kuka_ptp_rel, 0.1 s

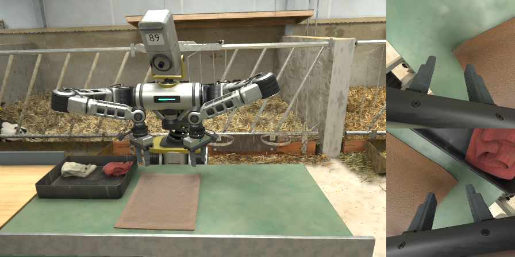R joints 100 33 -108 140 -93 74 -32, 247 -91 888, -1 2 -100, -67 -74 -1, 46. L joints 113 41 -122 141 -84 67 -39, 237 144 888, -12 2 -99, 73 -67 -11, 46. Torso joints 375. Base. Camera 1371 238 1406, -95 -9 -31, -9 100 -3

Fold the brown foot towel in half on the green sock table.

R: PTP_REL {A1 -1.40, A2 2.09, A3 -0.60, A4 0.05, A5 -1.10, A6 -1.84, A7 -1.61}
R: GRIP(41.5)
L: PTP_REL {A1 -1.21, A2 2.49, A3 -0.81, A4 0.24, A5 -1.83, A6 -1.84, A7 -2.14}
L: GRIP(41.5)
